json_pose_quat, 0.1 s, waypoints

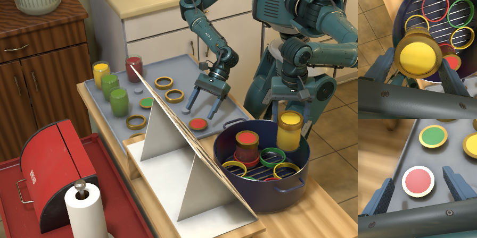R 494 213 64, 69 33 -64, 44 -90 1, 80. L 388 574 237, -1 -1 -100, 86 -51 0, 71. Base. Camera 1122 1552 1141, -30 -74 -60, -91 41 -5
{"right": {"position": [0.494, 0.213, 0.064], "rotation": [0.092, -0.882, -0.206, -0.414], "gripper": 0.080}, "left": {"position": [0.388, 0.574, 0.237], "rotation": [0.001, 0.869, 0.495, -0.005], "gripper": 0.071}, "base": [0.000, 0.000, 0.000]}

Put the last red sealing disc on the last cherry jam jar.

{"right": {"position": [0.503, 0.224, 0.036], "rotation": [0.091, -0.879, -0.207, -0.420]}, "left": {"position": [0.386, 0.578, 0.221], "rotation": [-0.003, 0.869, 0.496, -0.001], "gripper": 0.058}, "base": [0.000, -0.001, 0.000]}
